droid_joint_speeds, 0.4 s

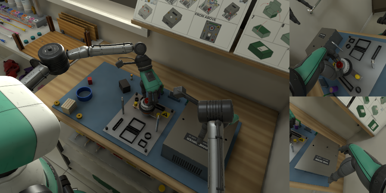R joints 128 54 -91 96 87 -77 33, 581 -207 259, 0 -1 -100, 98 19 0, 96, tips 15 -12 123, 21 106 124, 4 106 125, -13 107 122, -28 104 102. L joints 107 32 -92 65 128 -78 -67, 590 98 106, -1 1 -100, 13 99 1, 33, tips 15 -23 124, 24 -70 125, 6 -71 125, -10 -41 66, -22 -39 60. Torso joints 186. Base. Camera 179 -357 811, 44 50 -75, 78 -62 4

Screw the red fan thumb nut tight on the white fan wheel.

[-0.01, -0.01, 0.00, 0.00, 0.00, 0.01, 0.00, 0.00, 0.000, 0.000, 0.000, 0.000, 0.000, 0.000, 0.000, 0.000, 0.000, 0.000, 0.000, 0.000, 0.000, 0.000, 0.000, 0.18, 0.33, -0.24, 0.64, -0.35, 0.70, 1.18, 0.66, 0.000, 0.000, 0.000, 0.000, 0.000, 0.000, 0.000, 0.000, 0.000, 0.000, 0.000, 0.000, 0.000, 0.000, 0.000, 0.002, 0.000, 0.000, 0.000]
